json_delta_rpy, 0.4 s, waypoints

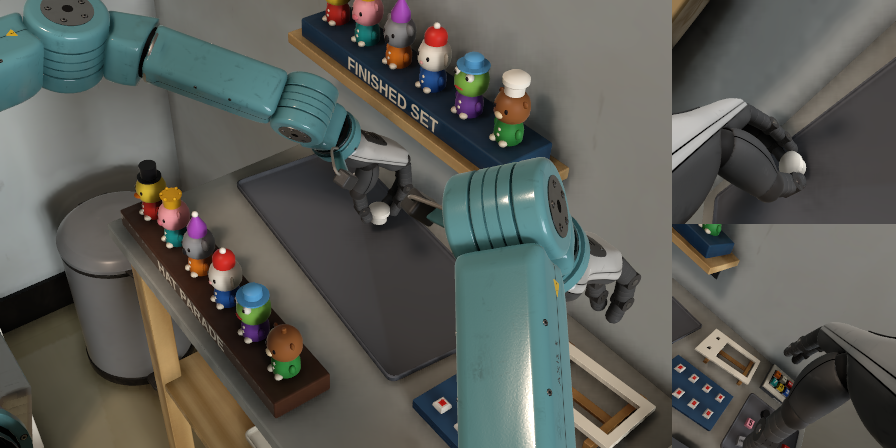R 570 -274 250, 0 0 -100, 100 0 0, 96, tips 15 -12 123, 21 106 124, 4 106 125. L 698 137 39, 1 0 -100, -100 0 -1, 22, tips 15 -26 124, 24 -63 125, 6 -64 125. Base. Camera 120 -591 832, 43 61 -66, 82 -57 0

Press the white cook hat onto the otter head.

{"right": {"position": {"x": -0.2, "y": -0.1, "z": 0.1}}, "left": {"position": {"x": -116.8, "y": -64.5, "z": 54.7}, "rotation": {"roll": 0.0, "pitch": 0.1, "yaw": 0.0}, "grip": 0.08, "thumb": {"thumb_x": 1.3, "thumb_y": -16.3, "thumb_z": -4.0}, "index": {"index_x": -1.7, "index_y": 9.4, "index_z": -2.8}, "middle": {"middle_x": -0.3, "middle_y": 7.4, "middle_z": -2.7}}}
